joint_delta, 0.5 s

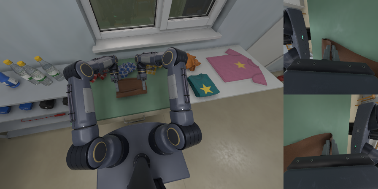R joints -4 66 8 65 -14 97 -67, 448 -105 795, -69 0 -72, -72 0 69, 6. L joints -6 69 5 56 -12 102 -69, 472 105 794, -70 0 -72, 72 0 -70, 5. Torso joints 435. Base. Head -10 60. Camera 39 -12 1432, 49 -9 -87, -18 -98 0

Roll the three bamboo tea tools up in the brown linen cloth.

R500500500500500501500512 L500501500500500500500513 B500500500
